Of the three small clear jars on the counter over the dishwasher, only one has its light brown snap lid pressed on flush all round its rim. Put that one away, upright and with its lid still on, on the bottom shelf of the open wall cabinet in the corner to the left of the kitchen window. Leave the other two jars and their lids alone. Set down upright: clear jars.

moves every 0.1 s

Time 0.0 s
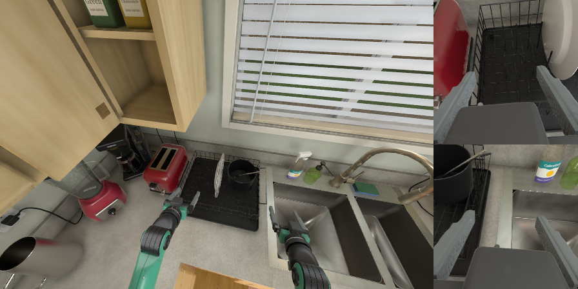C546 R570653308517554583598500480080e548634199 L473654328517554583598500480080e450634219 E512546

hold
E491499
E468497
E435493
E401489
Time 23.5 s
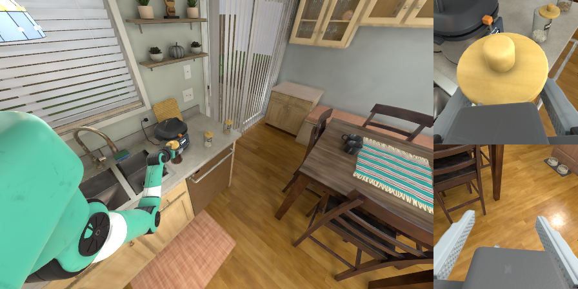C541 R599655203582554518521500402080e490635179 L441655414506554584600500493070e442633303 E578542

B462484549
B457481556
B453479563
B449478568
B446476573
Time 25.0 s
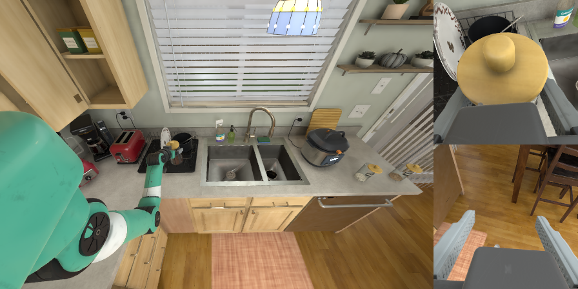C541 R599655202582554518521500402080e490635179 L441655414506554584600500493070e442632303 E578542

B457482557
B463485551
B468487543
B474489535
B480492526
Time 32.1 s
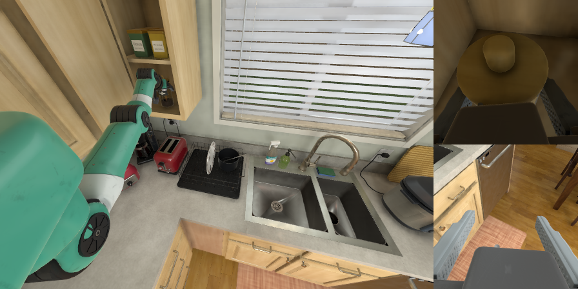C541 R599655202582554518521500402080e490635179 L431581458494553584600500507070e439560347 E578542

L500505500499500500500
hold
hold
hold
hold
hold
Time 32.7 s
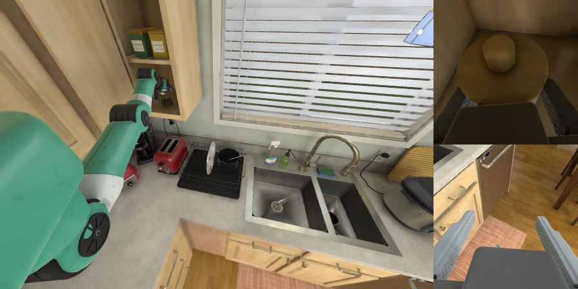C541 R599655203582554518521500402080e490635179 L431581459494554584600500507070e439559347 E578542

L500505499500500500511
hold
hold
L500499501500500500500
hold
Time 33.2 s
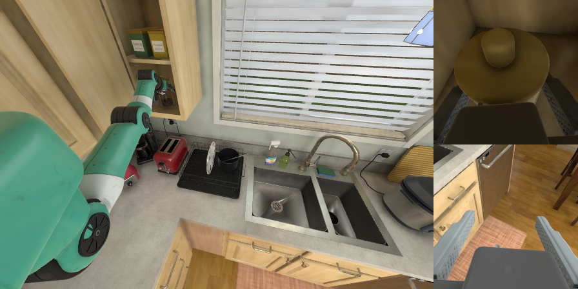C541 R599655202582554518521500402080e490635179 L431582458494554584600500507080e439561347 E578542

hold
hold
hold
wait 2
B500499500
B499491500
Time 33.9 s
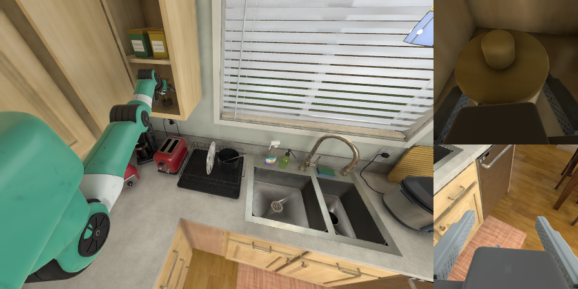C541 R599655203582554518521500402080e490635179 L431582459494554584600500507080e439560347 E578542

B497478500
B495463500
B493452500
B492445499
B492443499
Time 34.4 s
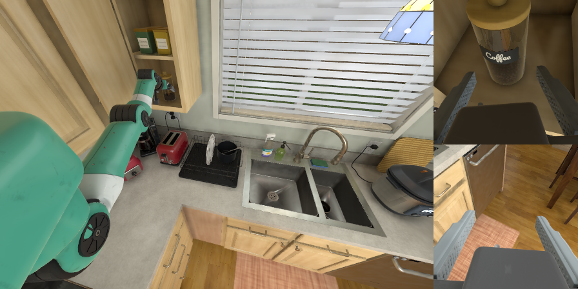C541 R599655202582554518521500402080e490635182 L431582458494554584600500507080e439560350 E578542

B493447500
L500500500 B494455500
B495468500
B497483500
hold
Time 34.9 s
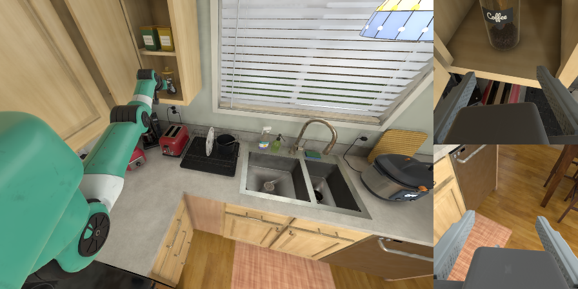C542 R599655202582554518521500402080e490635179 L431582458494554584600500507080e439560347 E578542

hold
hold
hold
hold
hold
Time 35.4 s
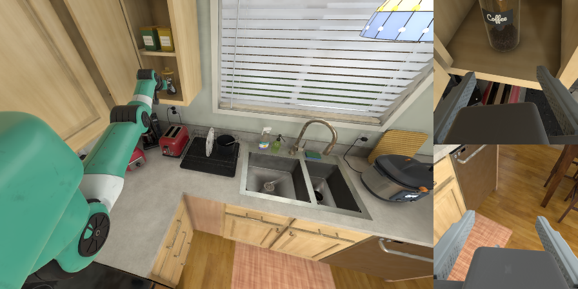C541 R599655203582554518521500402080e490635179 L431582458494554584600500507080e439560347 E578542

hold
hold
hold
hold
hold
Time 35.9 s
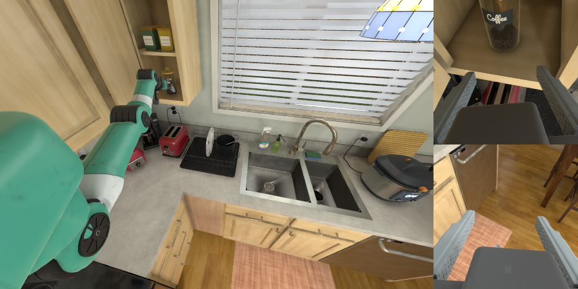C541 R599655202582554518521500402080e490635179 L431582458494554584600500507080e439560347 E578542

done
